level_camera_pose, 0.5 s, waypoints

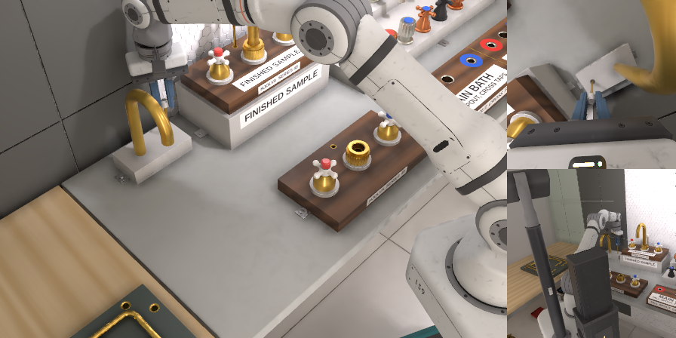R -206 772 955, 0 100 0, -95 0 -32, 15. Base. Camera 894, -2 71 70, 100 3 0
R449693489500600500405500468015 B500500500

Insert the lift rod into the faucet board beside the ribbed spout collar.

R450685488500600500405500468000
